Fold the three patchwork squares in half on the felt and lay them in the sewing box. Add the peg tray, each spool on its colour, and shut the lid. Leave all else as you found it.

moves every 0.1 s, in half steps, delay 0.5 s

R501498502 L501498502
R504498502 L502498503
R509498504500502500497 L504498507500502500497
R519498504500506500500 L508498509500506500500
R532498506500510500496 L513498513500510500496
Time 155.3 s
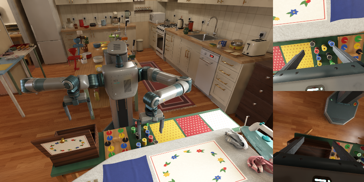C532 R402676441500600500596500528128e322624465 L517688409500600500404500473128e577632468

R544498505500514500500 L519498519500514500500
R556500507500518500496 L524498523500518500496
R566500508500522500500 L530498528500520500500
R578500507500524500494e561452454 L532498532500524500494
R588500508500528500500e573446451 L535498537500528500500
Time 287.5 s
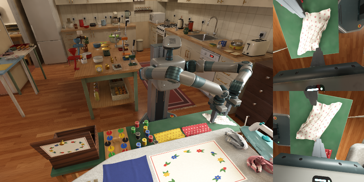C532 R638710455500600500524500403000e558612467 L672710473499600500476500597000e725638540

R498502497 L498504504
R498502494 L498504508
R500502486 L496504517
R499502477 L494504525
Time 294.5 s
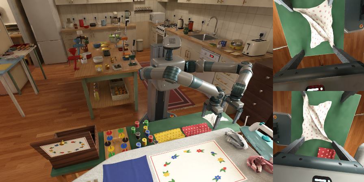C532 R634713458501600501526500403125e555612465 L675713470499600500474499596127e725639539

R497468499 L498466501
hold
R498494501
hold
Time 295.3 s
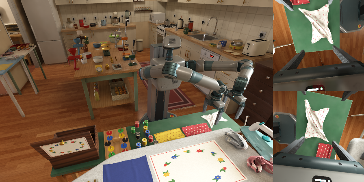C532 R633701458500600500526500403125e553605468 L676701470499600499474501597127e724634540

R502496492500488500500 L490496511499488503500
R504494488500482500495 L486494516498482504496
R508492483500476500500 L482492521498476504500
R510492479500472500496 L480492525496472505500
R512494478499466498500 L477490527497466507500
R513494475499462498496 L474490530495462508495e511492524
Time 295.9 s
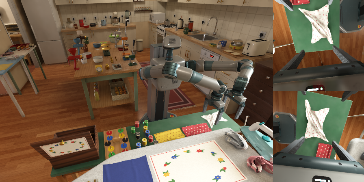C532 R634701458500600500527500404125e553606468 L675701470499600499473500596127e724634540

R513492475499458498500 L473490532496458509500e511494524
R514490474498456501495 L470490531495456508497
R516492476498454501500 L472490530495454508500
R517492478498454501496 L471490525494454509497
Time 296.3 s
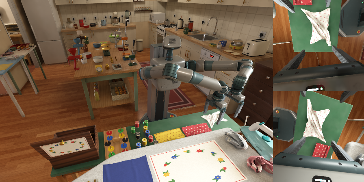C532 R635700455500600500538500408116e554608467 L673700473497600498462501592123e726634543

R516492480500454500500 L472490523494456509500
R514494484500456500497 L474492519494456509500
R514494489499458498500 L475494513495458508500
R512496492499460498497 L477496508494460506497
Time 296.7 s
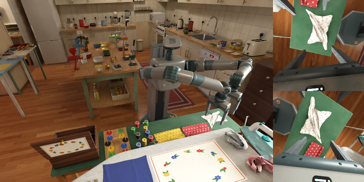C532 R637699451501600500558500419107e555612466 L669699477494600494442501581115e727633547

R513498501499460498500 L478498502494460506500
R513502506500462500497 L477500498492460505500e496492498
R515504512498460501500e523512507 L477504493490460504500
R518508517498458501497 L474506493488458503496
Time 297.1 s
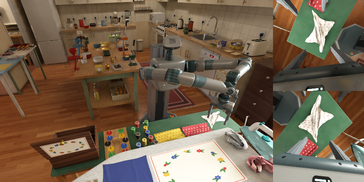C532 R641699447500600500577500437100e558616465 L665698481491599488423501563112e729633551

R521510522500456500500 L473510491488456503500
R522514524500456500497 L471512492486454504500
R523518528500456500500 L472514489485454502500
R523520528499456498497 L472516489485456502500
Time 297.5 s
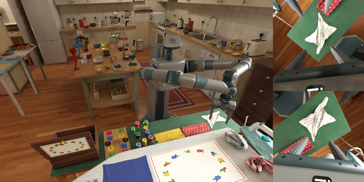C532 R643698447501600500590499456094e560618465 L662698482491598483410500544109e729632551

R524520530499456498500 L472516489486456500500
R521518529499458498500 L472518489486458500496
R521518529500462500500 L473516491486460500500
R520518528500466500497 L476516492486464500500
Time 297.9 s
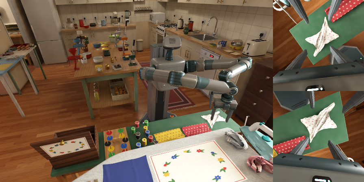C532 R647700450500600500598500479088e563620466 L658700480495597475402500520105e728631549

R518516524500470500500 L480512494488468500500
R516512521500474500500 L481512496491474501500
R511508517500480500500 L485508495493480500500
R508506512500486500500 L489506498494488499500
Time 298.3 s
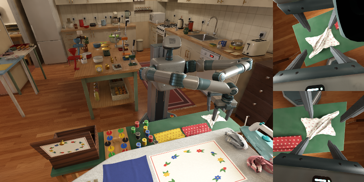C532 R651704454501600500600499504085e566623467 L654702478502594466400501495100e725631543

L494502499497492499500
hold
hold
hold
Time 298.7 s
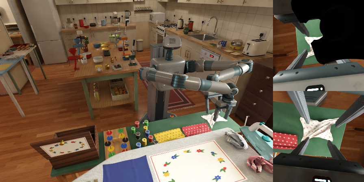C532 R654707458500600500598500522082e569626467 L650705477509592461403500476101e721632536

R497498502
hold
R497500502 L497502502e500496500
R496506505 L498508501
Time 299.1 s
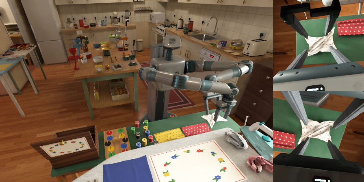C532 R655708459500600500596500528082e571627468 L649706476512591460404499471101e720633533

R495514508 L498516501
R495520508 L498522501
R497520507 L498524501
R496518505 L498520501
R498514504 L498514501
R497512502 L498508501
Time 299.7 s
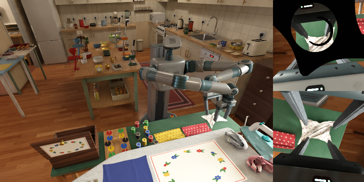C532 R655708460500600500596500528082e571627468 L649707476512591460404499470101e719632533

L498506501
R497504499
R501502497
R501502494 L498502504
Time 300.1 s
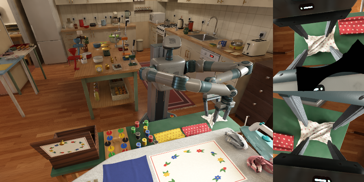C532 R655712461500600500596500528082e570629467 L649711476512591460404499470101e719635532

R504502491
R508502486499500498497 L497502507
R512502481499500498490 L495502508
R514502477 L496502509
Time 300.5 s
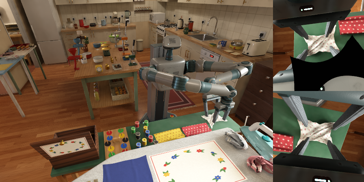C532 R655713461500600500596500528082e571629467 L649712476512591459404500470100e719635532

R517502475499500498509 L495502510
R518502472 L496502512
R517502470 L496502512
R518502469 L496502512
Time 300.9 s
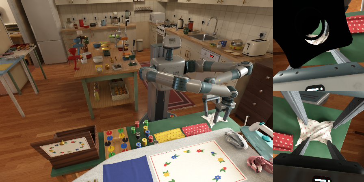C532 R655713459500600500596500527072e572630468 L649712476512591459404500471100e719636532

R520502471 L494502513
R518502472 L494502513
R516500476 L496502512
R514500477 L495502510
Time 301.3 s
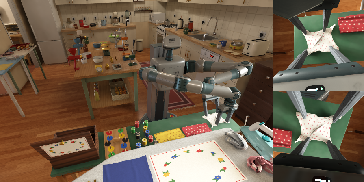C532 R658713455500600500596500527081e575632469 L649712478512590459404500471100e719636532

R512500481
R508500486 L495502508
R505500492
hold
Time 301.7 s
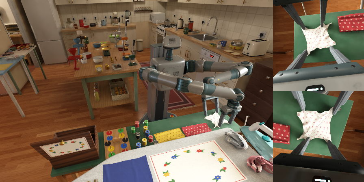C532 R661713451500600501596500527081e579635471 L649712479512590459404500471100e719636532

hold
hold
R499486498499502498496
R497470499499504498489
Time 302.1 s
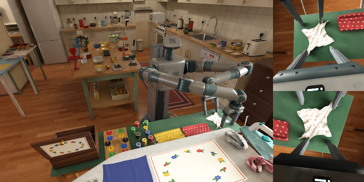C532 R663713448500600501596500527081e582637473 L648712480512590459404500471100e719636532

R497454502499508498500
R496450505499512498493
R498460508502518499500
R498474511503522498494
R500488514506528498500
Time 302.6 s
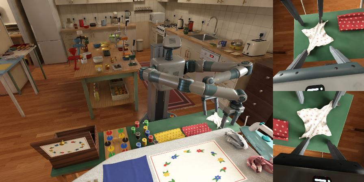C532 R664713447500600500596500527081e583637474 L648712480512590459404500471100e719636532

R499492517507532500492e507498507
R500494519510536501500
R502494522512538500493
R502496522513542499500
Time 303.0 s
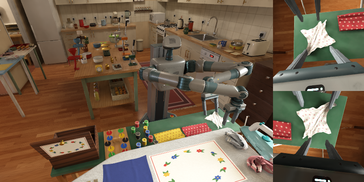C532 R664706448501600500598500521063e582633474 L648712480512591459404500471101e719636532

R503496524513544499494
R503496524512546497500
R506496525512544497494
R505496523512544497500
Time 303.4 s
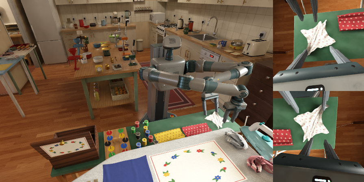C532 R664704450501600504600499504049e582632474 L648712480512591459404500471100e719635532

R506498520512542497494
R506498517510540496500
R508500516508540495495
R507500515507540493500
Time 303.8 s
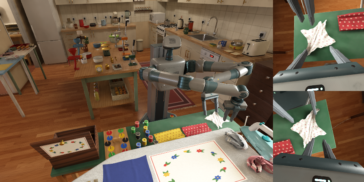C532 R665704453503599510598499480036e582632474 L648712480512591459404500471100e719635532

R509502514509542492494
R509502514509542492500
R509502514509542492496e477494486
R510504515508542490500
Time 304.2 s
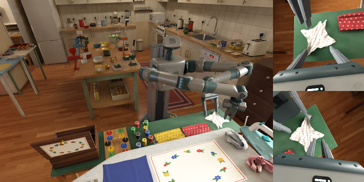C532 R666704457508599515590500457024e579632472 L648712480512591459404500471100e719636532

R510504512508542490500
R509504511508540490500
R508504509506536491492
R507504507507530493500
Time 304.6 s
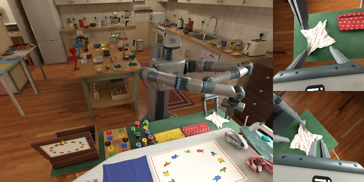C532 R668704459515597517577499437013e575631469 L648712480512591459404500471101e719636532

R505502508506526494500
R504502507504520495500
R502500503502514496500
hold
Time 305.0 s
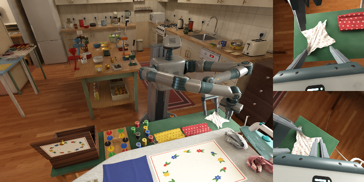C532 R670705461524596517560499420008e571629467 L648712480512591459404500471101e719635532

hold
hold
hold
R499506506
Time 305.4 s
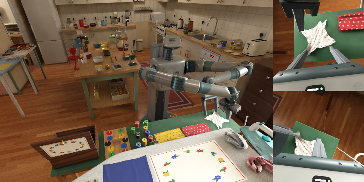C532 R671706462530594515547500412000e568628466 L648712480512591459404500471100e719635532

R498512508
R499520510
R499522510
R500522507
R499518506
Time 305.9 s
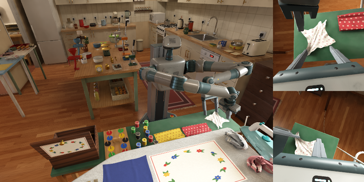C532 R672706462531594515544500410000e567628465 L648712480512591459404500471100e719635532

R497512502
R497508502
R497504499
R499502498
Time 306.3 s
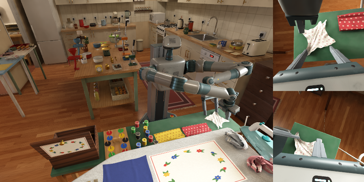C532 R672710463531594515544500410000e568629465 L648712480512591459404500471100e719635532

R501502494 L499502503
R505502492
R509502487 L502502503
R513502483 L505502504
R519502478 L508502505
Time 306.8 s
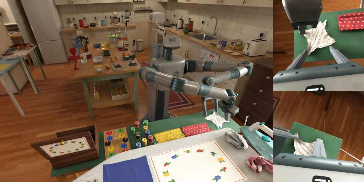C532 R672712463531594515544500410000e568631465 L648712480512591459404500471101e719635532

R523502476 L510502505
R526502474 L512502504
R527502471 L513502506
R528502473 L513502506
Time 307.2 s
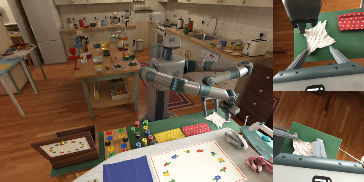C532 R672712462531594515544500410000e569632465 L648712480512591459404500471100e720636532

R525502472 L510502505
R523502476 L510502505
R521502477 L508502505
R516502485 L506502506
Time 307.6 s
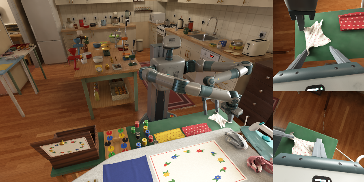C532 R676712458531594516544500410000e573635467 L650712481512591459404500471100e721636534

R511502488 L505502504
hold
hold
hold
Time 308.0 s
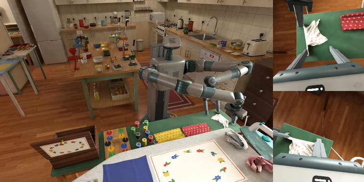C532 R680712454531594516544501410000e579639470 L652712481512591459404500471100e722636536

hold
R499484498 L499486503500502500500
R499468498 L499468503500504500500
R500450500 L498452501498508501500
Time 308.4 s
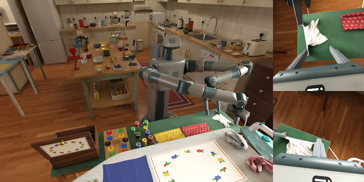C532 R682712452531594516544501410000e582641473 L653712482512591459404500471100e723637537

R498444504 L497446502498510501497e506470525
R493456504 L497458502500514500500e510476527
R489474502499502498500 L503474501500516500495
R481488500 L507488500500522500500
R474492500 L513492499500526500493
